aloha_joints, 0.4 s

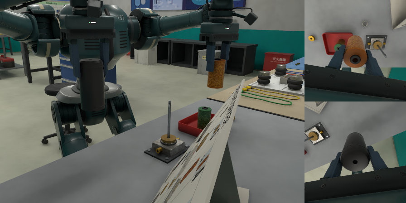R joints 105 44 -86 96 -78 104 -127, 467 -206 267, 0 -1 -100, 1 -100 1, 56. L joints 102 28 -86 75 -82 101 -131, 538 148 253, 0 0 -100, 0 -100 0, 45. Torso joints 343. Base. Camera 1022 -421 381, -78 55 -31, 57 82 1
[1.781, 0.481, -1.508, 1.307, -1.432, 1.770, -2.294, 0.41, 1.833, 0.761, -1.494, 1.671, -1.357, 1.809, -2.214, 0.51, 0.343, 0.000, 0.000, 0.000]

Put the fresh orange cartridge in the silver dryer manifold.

[1.798, 0.296, -1.518, 1.332, -1.387, 1.731, -2.084, 0.36, 1.836, 0.760, -1.493, 1.670, -1.355, 1.812, -2.215, 0.42, 0.341, 0.000, 0.000, 0.000]
